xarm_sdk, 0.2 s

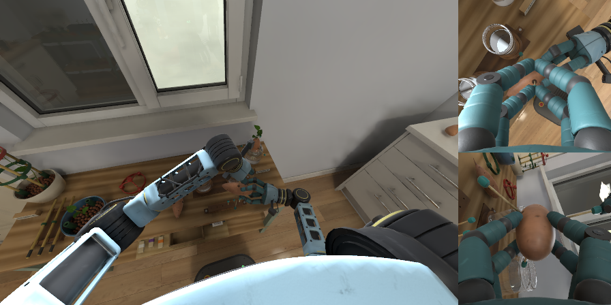R 372 -152 181, 44 90 0, 24 -12 96, 25, tips 19 -20 131, 19 21 130, -19 22 130, -19 -20 130. L 390 -145 287, 21 -35 -91, -85 -53 0, 0, tips 18 6 132, 19 -6 132, -19 -5 131, -19 7 131. Base. Camera 126 -22 767, 60 -17 -78, -27 -96 0
right.set_servo_cartesian([371.8, -152.2, 180.5, 90.0, -15.7, 153.8])
right.set_gripper_position(189)
right.move_thumb(18.6, -20.4, 130.7)
right.move_index(18.6, 20.7, 130.3)
right.move_middle(-18.6, 21.9, 129.9)
right.move_ring(-18.6, -20.2, 130.0)
left.set_servo_cartesian([390.0, -144.9, 287.5, 179.8, -24.1, -57.7])
left.set_gripper_position(0)
left.move_thumb(18.3, 6.0, 131.6)
left.move_index(18.6, -6.2, 131.9)
left.move_middle(-18.6, -5.2, 131.5)
left.move_ring(-18.6, 7.4, 131.4)
base.move(0.0, 0.0, 0.0)

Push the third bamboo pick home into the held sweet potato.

right.set_servo_cartesian([371.7, -152.2, 180.8, 89.9, -15.7, 153.8])
right.set_gripper_position(76)
right.move_thumb(17.0, -3.6, 124.5)
right.move_index(21.6, -7.3, 116.3)
right.move_middle(-15.6, -7.1, 116.9)
right.move_ring(-15.6, 6.8, 117.1)
left.set_servo_cartesian([390.2, -145.6, 279.2, 179.7, -24.1, -57.6])
left.move_thumb(18.3, 1.6, 129.9)
left.move_index(18.6, 0.7, 129.2)
left.move_middle(-18.6, 0.9, 128.8)
left.move_ring(-18.6, 2.3, 129.6)
